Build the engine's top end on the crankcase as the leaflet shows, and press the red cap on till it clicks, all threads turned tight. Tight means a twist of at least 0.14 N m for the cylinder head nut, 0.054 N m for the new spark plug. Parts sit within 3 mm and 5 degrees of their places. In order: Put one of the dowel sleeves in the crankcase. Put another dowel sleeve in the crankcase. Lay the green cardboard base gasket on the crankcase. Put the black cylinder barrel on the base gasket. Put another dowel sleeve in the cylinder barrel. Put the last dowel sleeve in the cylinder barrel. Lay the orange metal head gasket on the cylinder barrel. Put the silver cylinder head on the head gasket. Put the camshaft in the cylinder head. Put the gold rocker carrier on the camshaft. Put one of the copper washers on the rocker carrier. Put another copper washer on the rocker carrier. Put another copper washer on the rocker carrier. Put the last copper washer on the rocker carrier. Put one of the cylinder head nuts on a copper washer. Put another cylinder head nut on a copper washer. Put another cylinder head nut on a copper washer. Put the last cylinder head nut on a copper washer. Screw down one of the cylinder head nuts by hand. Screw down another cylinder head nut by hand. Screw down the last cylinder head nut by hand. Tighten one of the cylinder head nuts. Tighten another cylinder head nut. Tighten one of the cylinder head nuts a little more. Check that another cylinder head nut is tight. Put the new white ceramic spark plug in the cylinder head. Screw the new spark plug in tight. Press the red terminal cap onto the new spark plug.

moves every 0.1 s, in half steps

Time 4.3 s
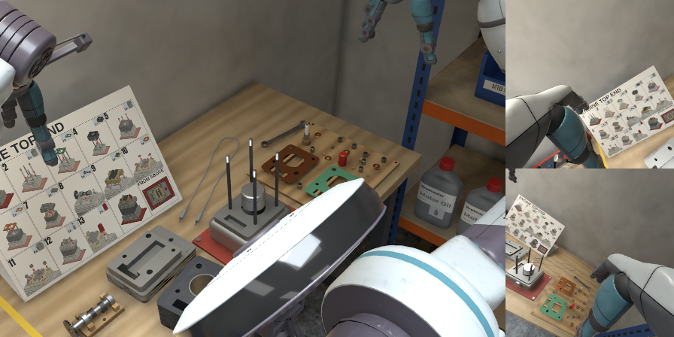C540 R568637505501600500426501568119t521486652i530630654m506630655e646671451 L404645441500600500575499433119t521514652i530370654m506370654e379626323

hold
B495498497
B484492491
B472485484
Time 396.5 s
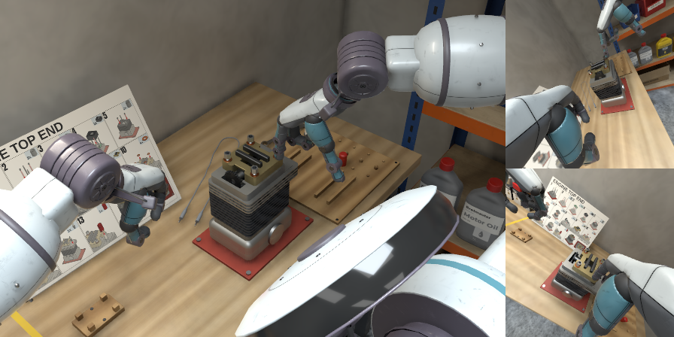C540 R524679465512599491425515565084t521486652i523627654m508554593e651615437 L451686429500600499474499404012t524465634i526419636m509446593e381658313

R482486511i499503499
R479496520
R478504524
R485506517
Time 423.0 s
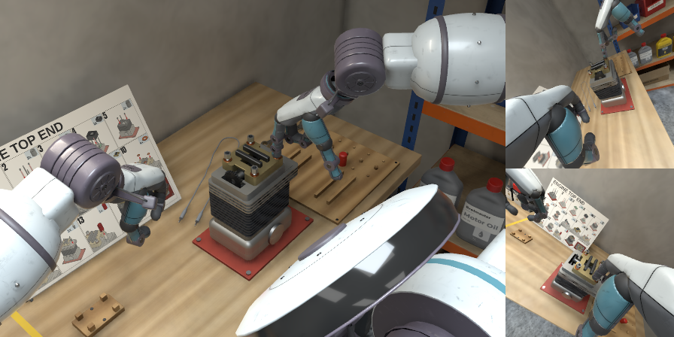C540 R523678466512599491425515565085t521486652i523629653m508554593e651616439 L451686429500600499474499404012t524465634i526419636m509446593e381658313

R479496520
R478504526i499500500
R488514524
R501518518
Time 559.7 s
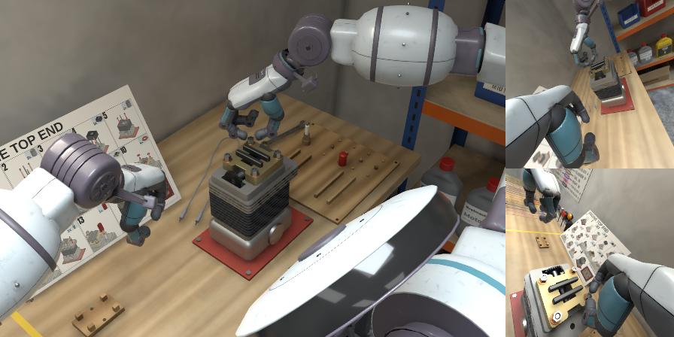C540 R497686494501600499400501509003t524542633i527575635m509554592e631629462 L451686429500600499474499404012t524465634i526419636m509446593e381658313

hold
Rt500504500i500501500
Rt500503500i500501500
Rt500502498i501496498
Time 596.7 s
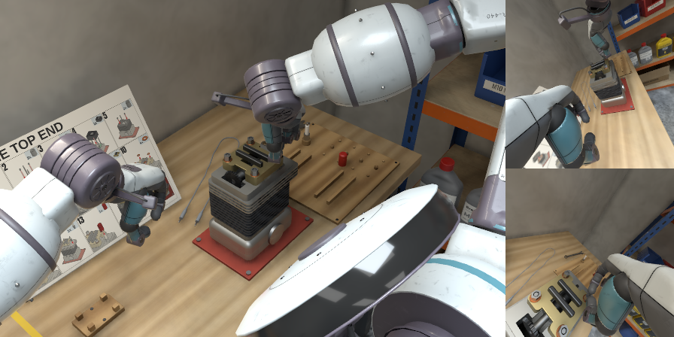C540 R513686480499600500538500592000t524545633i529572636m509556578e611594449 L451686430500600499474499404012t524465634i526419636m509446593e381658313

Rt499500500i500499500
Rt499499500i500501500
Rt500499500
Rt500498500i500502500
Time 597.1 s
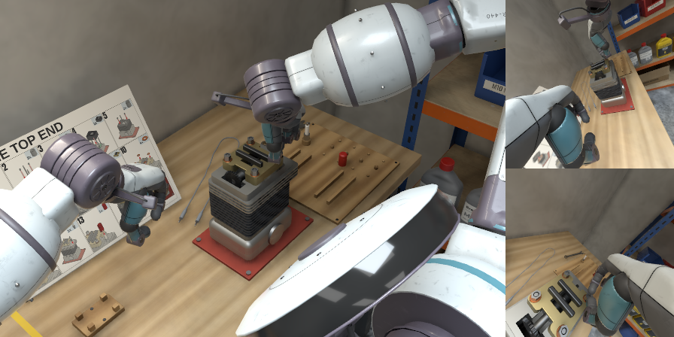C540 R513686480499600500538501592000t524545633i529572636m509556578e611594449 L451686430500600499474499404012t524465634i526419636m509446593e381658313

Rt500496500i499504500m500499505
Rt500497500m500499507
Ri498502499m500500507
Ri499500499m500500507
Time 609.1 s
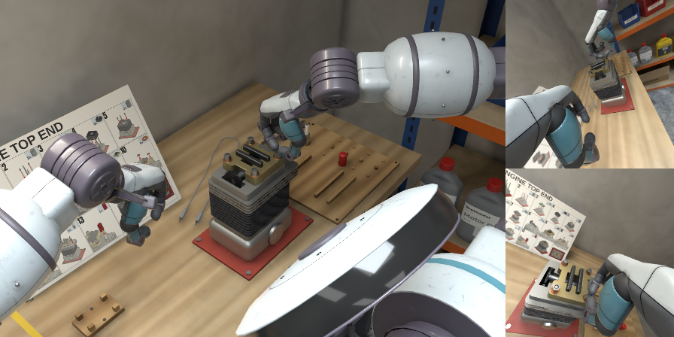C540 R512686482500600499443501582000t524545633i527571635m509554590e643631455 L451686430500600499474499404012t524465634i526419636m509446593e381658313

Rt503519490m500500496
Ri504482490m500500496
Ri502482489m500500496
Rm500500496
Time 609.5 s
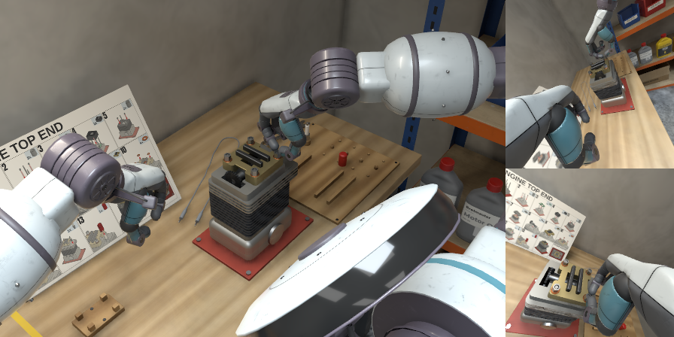C540 R512686482500600499443501582000t523545634i527571636m509554585e643631455 L451686430500600499474499404012t524465634i526419636m509446593e381658313

hold
Rm500500496
hold
hold
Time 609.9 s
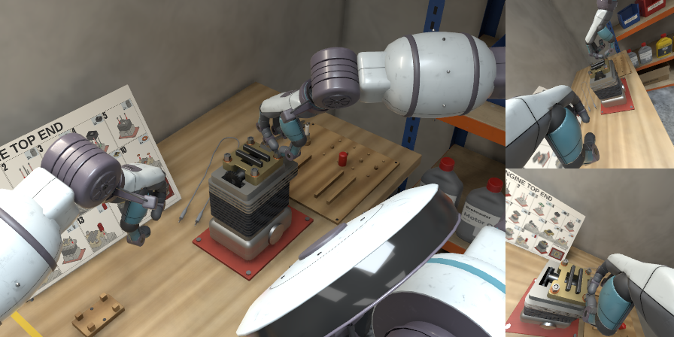C540 R512686482500600499443501582000t524545634i529571636m509554581e643631455 L452686430500600499474499404012t524465634i526419636m509446593e381658313

Rm500501498
hold
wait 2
R498502498500506500500
R498502498500518500500
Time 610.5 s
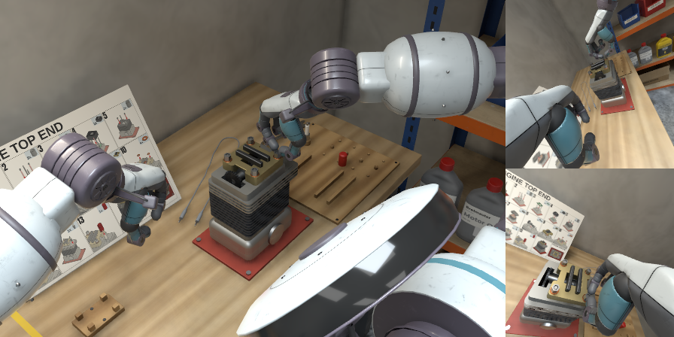C540 R512686482500600499446501584000t524545634i529571636m509555579e643630455 L452686430500600499474499404012t524465634i526419636m509446593e381658313

R497502496500526498500
R497502496500530498500
R497502496500524500500
R498502498500512500500
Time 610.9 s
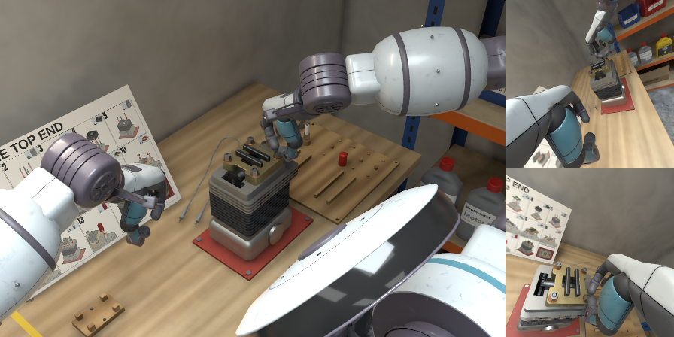C540 R512686481500600499462501592000t522546634i529571636m509555579e639622454 L452686430500600499474499404012t524465634i526419636m509446593e381658313

hold
hold
R498502498500514500500
R497502496500526500500
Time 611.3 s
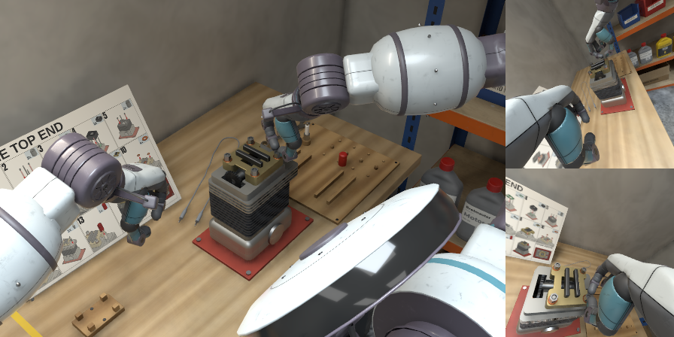C540 R512686481499600499468501595000t522545634i529571636m509555579e637620453 L452686430500600499474499404012t524465634i526419636m509446593e381658313

R497502496500532498500
R497502496500530498500t507518490m500501500e463460498
R498502498500520498500
hold
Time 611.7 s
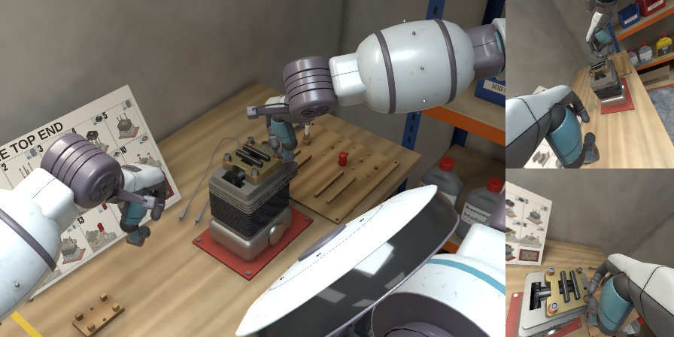C540 R512686481500600499484501599000t520545634i529571636m509556579e632613453 L452686430500600499474499404012t524465634i526419636m509446593e381658313

hold
hold
R500504498500516500500t509518489
R499504496500530500500
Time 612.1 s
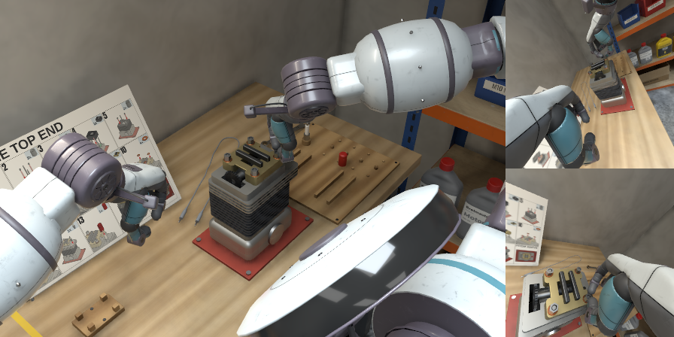C540 R513686481499600499490501600000t520545634i529571636m509556579e630611453 L452686430499600499474499404012t524465634i526419636m509446593e381658313

R497504496500524500500
hold
hold
Rt514518489
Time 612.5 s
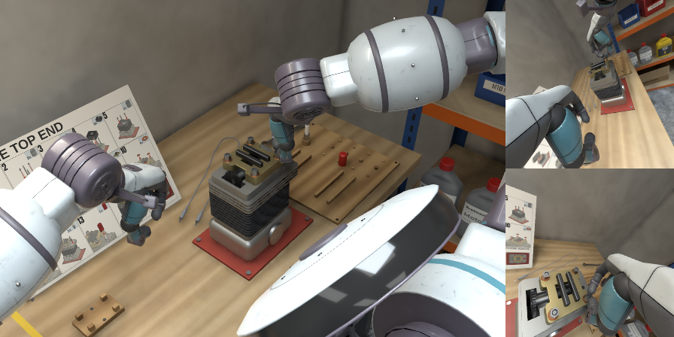C540 R513686481499600499498501600000t520546634i529571636m509556579e627608452 L452686430500600499474499404012t524465634i526419636m509446593e381658313

R496502499
hold
hold
Rt513518489
hold
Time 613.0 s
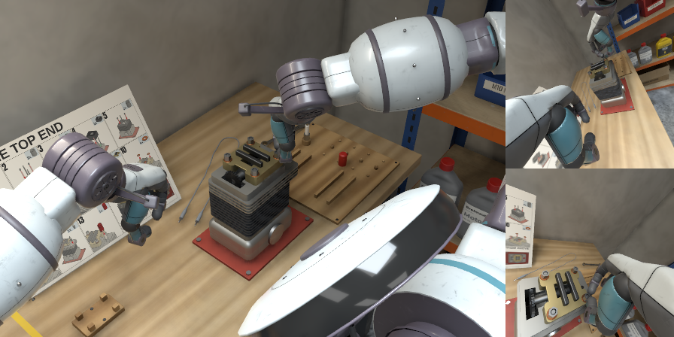C540 R513686481499600499498501600000t523545634i529571636m509556579e628608452 L452686430499600499474499404012t524465634i526419636m509446593e381658313

hold
hold
hold
Rt507509495i501490495
Rt499500500i500499500
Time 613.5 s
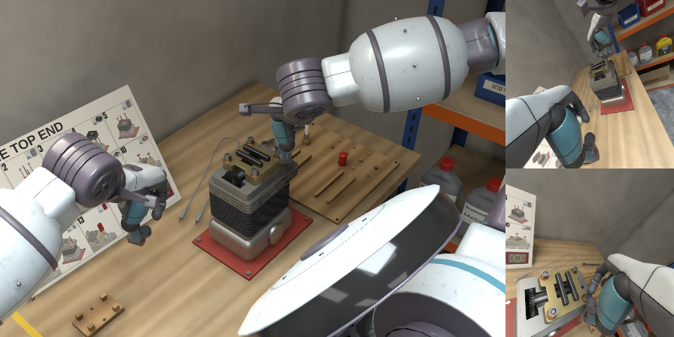C540 R513686481499600499498501600000t523545634i529571636m509556579e628608452 L452686430499600499474499404012t524465634i526419636m509446593e381658313

Rt500499500i500501500
Rt500499500
Rt501499500i500501500
Rt500498500i500502500
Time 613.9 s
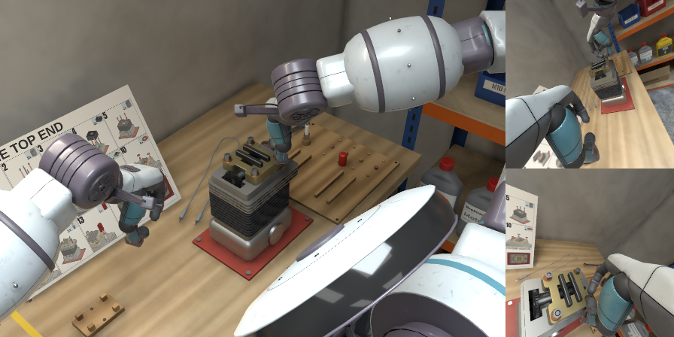C540 R512686481500600499498501600000t523544634i529573636m509556579e626607452 L451686429500600499474499404012t524465634i526419636m509446593e381658313

Rt500496500i500504500
Ri499503500m500499504
Rt501498499i498501499m500500507
Rt501500499m500500507
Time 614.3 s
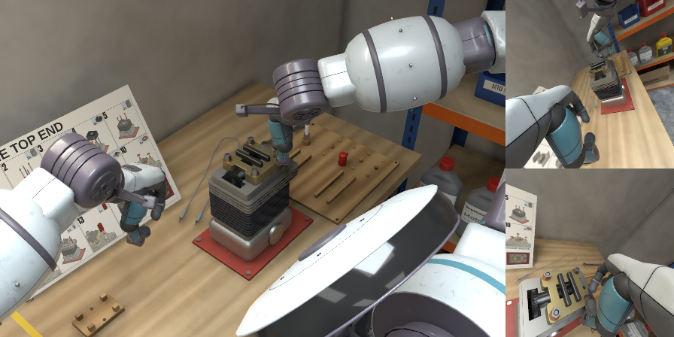C540 R512686481500600499498501600005t523540633i528576636m509555584e626607452 L451686430500600499474499404012t524465634i526419636m509446593e381658313

Rm500500507
Rm499499506
Rm499499506
hold
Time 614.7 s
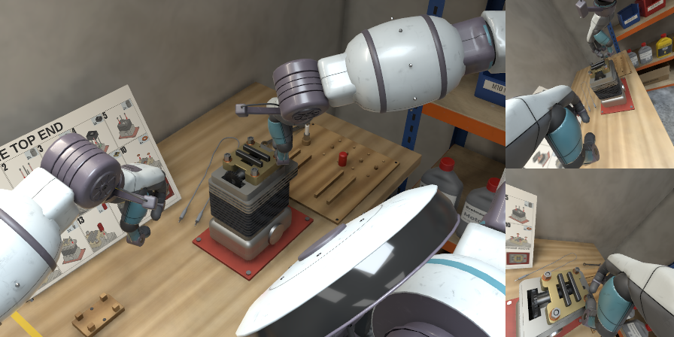C540 R512686481500600499498501600004t524541633i527575635m508554592e626607452 L452686430500600499474499404012t524465634i526419636m509446593e381658313

Rm500500502
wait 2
R500494500
R498488500
R490484500500492500500
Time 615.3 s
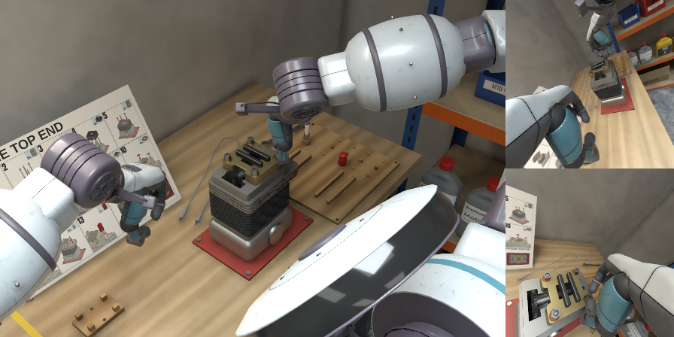C540 R512685481500600499498501600004t524541633i527575635m508554593e626607452 L452686430500600499474499404012t524465634i526419636m509446593e381658313

R480486499500480500500
R467492499500470500500
R464498500500466500500
R459500499500464500500
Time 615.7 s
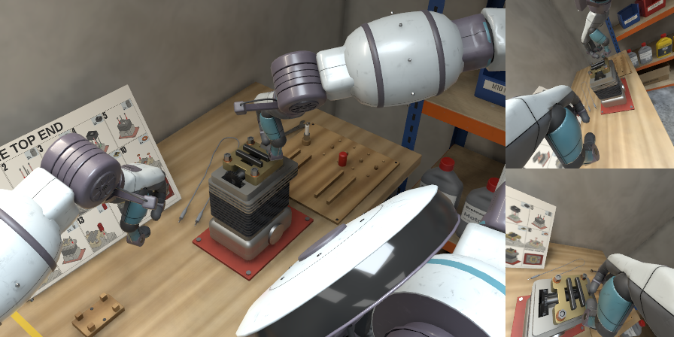C540 R506683481500600499479501598004t524541633i527575635m508554593e626608453 L452686430500600499474499404012t524465634i526419636m509446593e381658313

R459498499500464502500
R459498499500464502500
R461500498500462502500
R461500498500462502500
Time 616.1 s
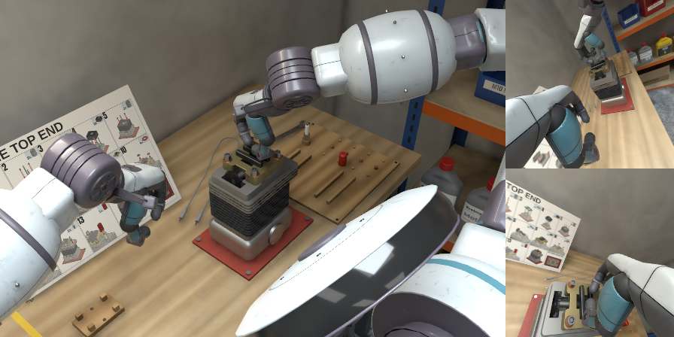C540 R498683480501600499455501589004t524541633i527575635m508554593e624610455 L451686429500600499474499404012t524465634i526419636m509446593e381658313

R461500498500464502500
R460498501498464502500
R460498501498464502500
R467500499500470502500
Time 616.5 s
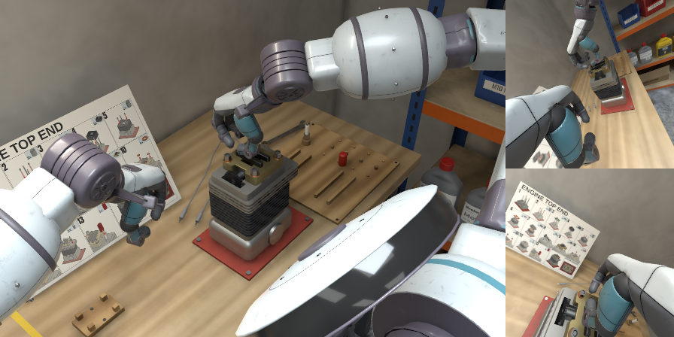C540 R490683480501600499433501574004t524541633i527575635m508554593e622612458 L451686430500600499474499404012t524465634i526419636m509446593e381658313

R478500500500478502500
R488500500
hold
hold
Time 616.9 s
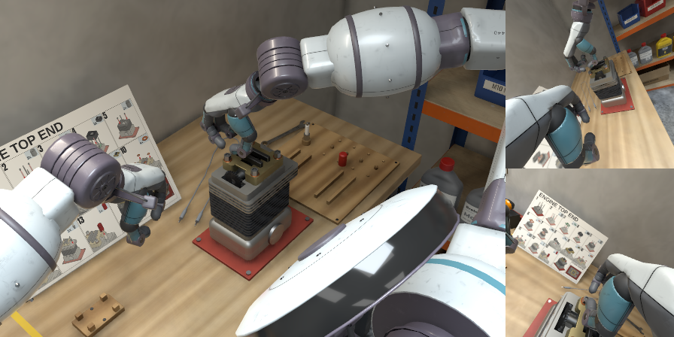C540 R486683480500600499426501567004t524541633i527575635m508554593e621613459 L452686430500600499474499404012t524465634i526419636m509446593e381658313

hold
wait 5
R500508498
R500514498500500498500
R500518500
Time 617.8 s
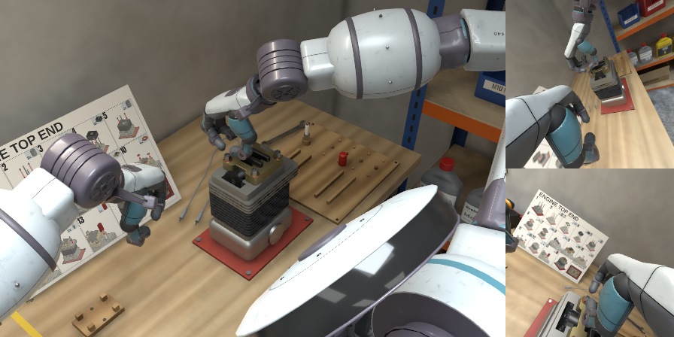C540 R486684480500600499426501567004t524541633i527575635m508554593e620613460 L452686430500600499474499404012t524465634i526419636m509446593e381658313

R500514500
R500508500
hold
R500500500
hold
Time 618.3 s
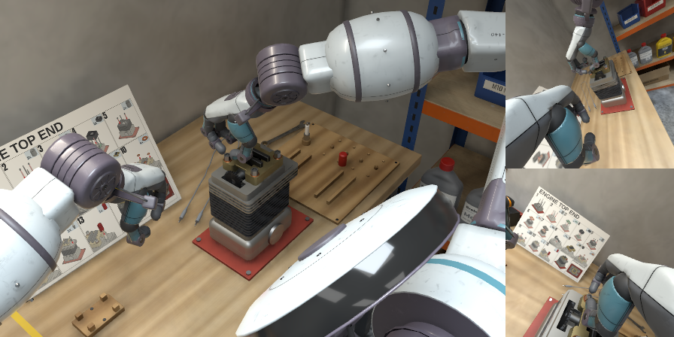C540 R486686480501600499426501567004t524541633i527575635m508554593e620613460 L452686430500600499474499404012t524465634i526419636m509446593e381658313

Rt501502500i500498500
Rt500505500i500495500
hold
Rt500504500i500495500
Rt500499500i500499500
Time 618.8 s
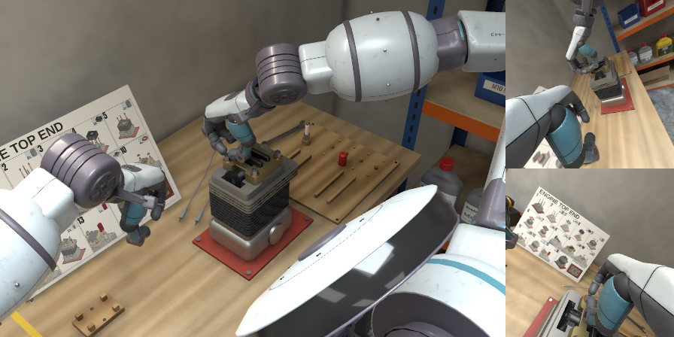C540 R486686480501600499426501567000t524544634i527572636m508554593e620613460 L451686430500600499474499404012t524465634i526419636m509446593e381658313

Rt501505497i501493496m500500498
Rt502512493i503487492m500499496
Rt503517490i504483489
Rt503517491m500500496
Rt503518490i504482489m500500496
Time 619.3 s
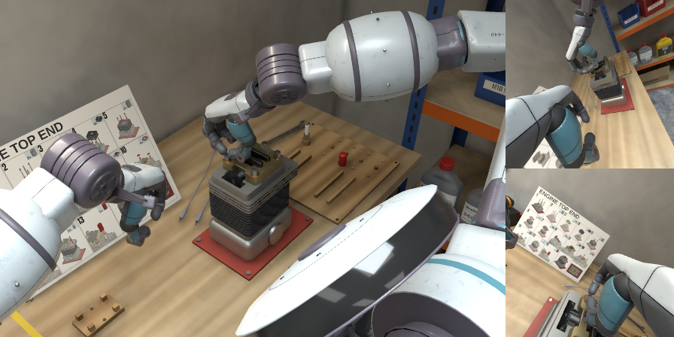C540 R486686480501600499426501568000t524544633i527571636m508554589e620613460 L451686430500600499474499404012t524465634i526419636m509446593e381658313

Rm500500496
Rm500500496
Rm500500496
hold
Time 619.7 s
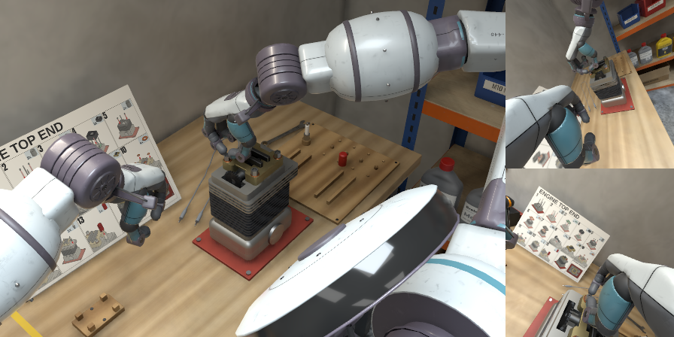C540 R486686480501600499426501568000t524545633i527571636m508554583e620613460 L451686430500600499474499404012t524465634i526419636m509446593e381658313

Rm500500496
hold
hold
Rm500502499
hold
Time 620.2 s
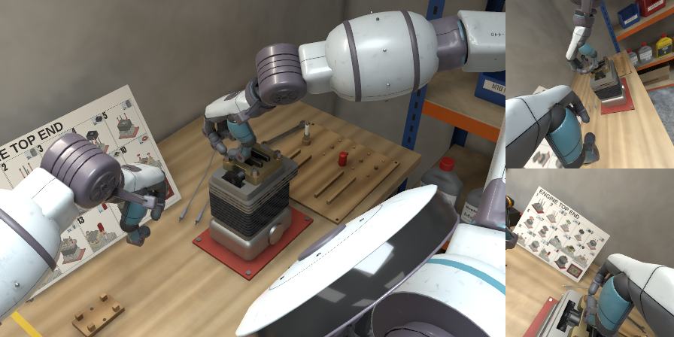C540 R486686480501600499426501568000t524545633i527571636m508555579e620613460 L451686430500600499474499404012t524465634i526419636m509446593e381658313

hold
R502500500502502500500
R502502498502516500500
R502502498500530500500
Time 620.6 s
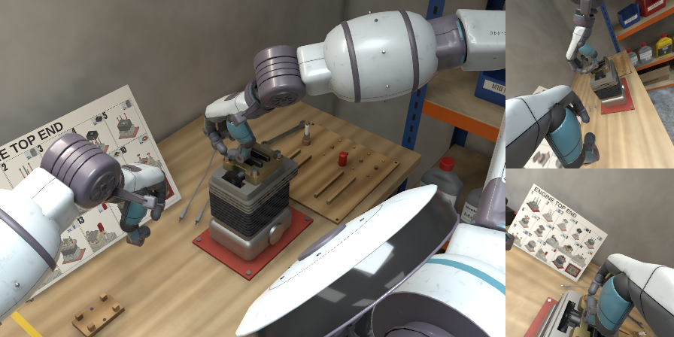C540 R486686480501600499431501573000t524545633i527572636m508556579e619612460 L451686430500600499474499404012t524465634i526419636m509446593e381658313

R502502498500538500500
R502502498500540500500
R499502496500542500500
R499502496500540500500
